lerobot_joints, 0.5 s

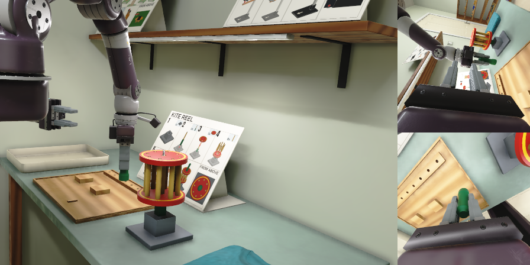R joints -36 50 38 63 0 29 -117, 423 76 926, 0 0 -100, -45 -89 0, 24. L joints 55 46 65 67 -122 -92 92, 317 228 1045, 39 -92 1, 1 0 -100, 30. Torso joints 870. Base. Camera -96 -923 1225, 61 77 -17, 79 -61 7
{"right_j1.pos": -36.0, "right_j2.pos": 49.8, "right_j3.pos": 37.7, "right_j4.pos": 62.7, "right_j5.pos": 0.1, "right_j6.pos": 29.4, "right_j7.pos": -117.4, "right_grip.pos": 26, "left_j1.pos": 55.0, "left_j2.pos": 46.2, "left_j3.pos": 64.6, "left_j4.pos": 66.8, "left_j5.pos": -122.3, "left_j6.pos": -91.6, "left_j7.pos": 91.8, "left_grip.pos": 32, "t1.pos": 870.1, "forward.pos": 0.0, "left.pos": 0.0, "turn_left.pos": 0.0}

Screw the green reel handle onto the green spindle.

{"right_j1.pos": -27.5, "right_j2.pos": 28.1, "right_j3.pos": 39.7, "right_j4.pos": 78.8, "right_j5.pos": -0.2, "right_j6.pos": 33.7, "right_j7.pos": -133.4, "right_grip.pos": 0, "left_j1.pos": 55.1, "left_j2.pos": 46.2, "left_j3.pos": 64.6, "left_j4.pos": 66.8, "left_j5.pos": -122.3, "left_j6.pos": -91.5, "left_j7.pos": 91.8, "left_grip.pos": 32, "t1.pos": 870.1, "forward.pos": 0.1, "left.pos": 0.1, "turn_left.pos": 0.0}
